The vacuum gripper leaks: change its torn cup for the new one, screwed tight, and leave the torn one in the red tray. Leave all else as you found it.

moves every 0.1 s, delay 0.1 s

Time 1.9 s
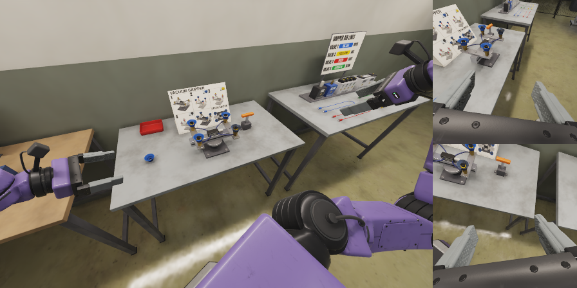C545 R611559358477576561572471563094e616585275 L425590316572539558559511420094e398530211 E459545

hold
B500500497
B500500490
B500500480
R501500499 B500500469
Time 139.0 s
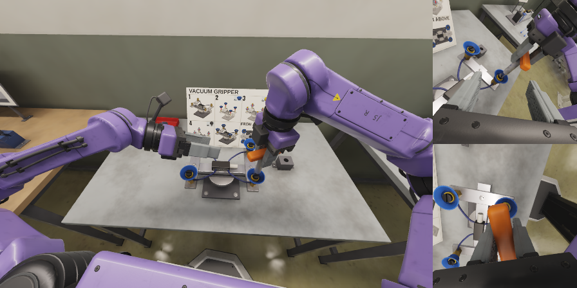C548 R533582309499600500541501409028e606556280 L499572313591540514532456416074e374570273 E509548

R500499500500417501500
R500499499500417501500
R500500499500417500500e500489495
R500500500500417501500
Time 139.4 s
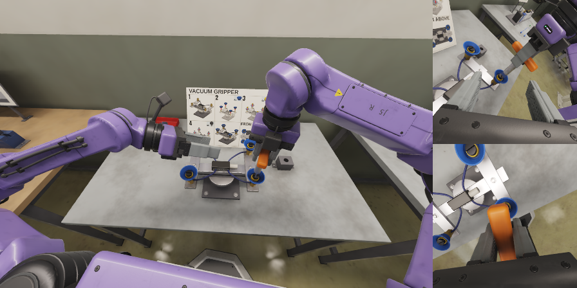C548 R532582309498600499593501463028e607551278 L499572313591540514532456416074e374570272 E509548

R500500500500417500500
R500499500500416501500
R501499499500416501500
R501499499500416501500
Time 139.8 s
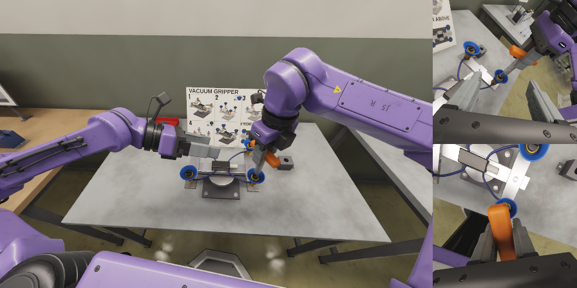C548 R532581309499600498587502549028e606547276 L499572313591540514532456416074e374570273 E509548

R501499500500421501500
R500500500500442500500
R500500500500466500500
hold
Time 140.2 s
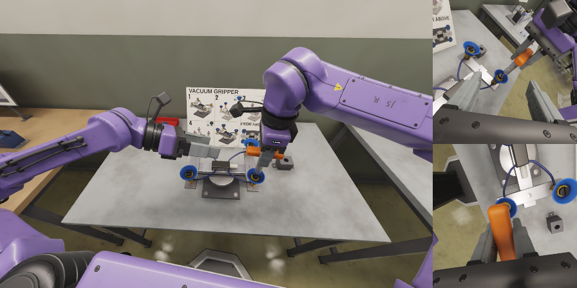C548 R533581309501600498510502600028e606544275 L499572313591540514532456416074e374570273 E509548

hold
hold
hold
R500502500501496500500
R500504500501494500500
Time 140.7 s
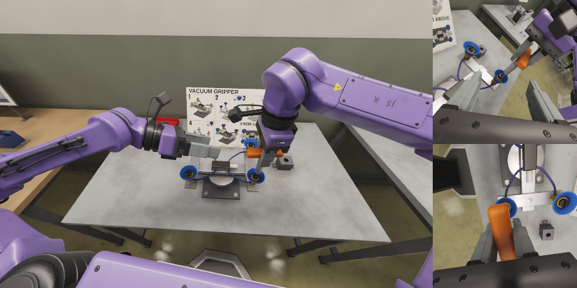C548 R533581309501600498497502600028e606543274 L499572313591540514532456416074e374570273 E509548

R500508500501494500500e502507502
R500509500501500500500
R500507500500523500500
R500504500500549500500
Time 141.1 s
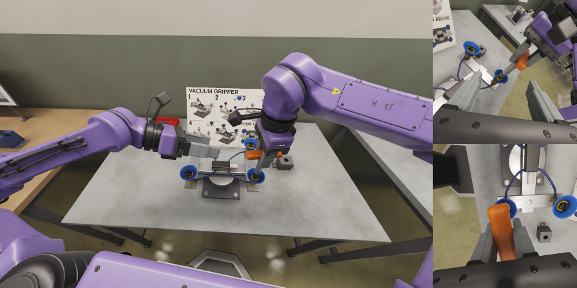C548 R533583309501600499492501600028e607544275 L499572313591540514532456416074e374570273 E509548

R500502500500569500500
R500501500500579500500
R500501500500582500500e502514506
R500501500500583500500
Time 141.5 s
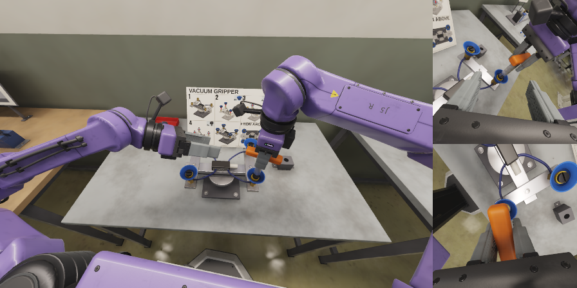C548 R533584309501600499540501592028e607547276 L499572313591540514532456416074e374570273 E509548

R500501500500583500500
R500501500500584501500
R500501500500584501500
R499501500500584501500
